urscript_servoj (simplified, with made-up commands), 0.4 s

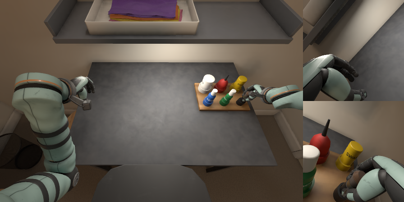R joints 72 85 -109 99 25 -29 129, 489 -447 69, 11 18 -98, 90 -44 2, 16, tips 13 23 104, 19 50 105, 4 52 105. L joints 20 8 0 144 70 -154 75, 396 213 220, 7 0 -100, -100 1 -7, 29, tips 13 -19 104, 18 -60 105, 3 -60 105. Torso joints 253. Base. Head 0 52. Camera 126 -2 624, 52 0 -85, 0 -100 0
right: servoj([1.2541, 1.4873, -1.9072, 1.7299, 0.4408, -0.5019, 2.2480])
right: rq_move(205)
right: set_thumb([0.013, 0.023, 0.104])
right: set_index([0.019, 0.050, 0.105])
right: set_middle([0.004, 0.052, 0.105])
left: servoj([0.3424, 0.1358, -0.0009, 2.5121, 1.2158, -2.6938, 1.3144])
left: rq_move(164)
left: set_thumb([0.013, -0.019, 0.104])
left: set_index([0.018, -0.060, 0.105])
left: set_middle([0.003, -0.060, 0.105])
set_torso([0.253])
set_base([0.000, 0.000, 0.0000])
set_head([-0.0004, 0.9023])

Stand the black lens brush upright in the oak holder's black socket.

right: servoj([1.2382, 1.4794, -1.8972, 1.7210, 0.4276, -0.5012, 2.2589])
right: rq_move(252)
right: set_thumb([0.015, 0.030, 0.103])
right: set_index([0.018, 0.046, 0.104])
right: set_middle([0.004, 0.049, 0.104])
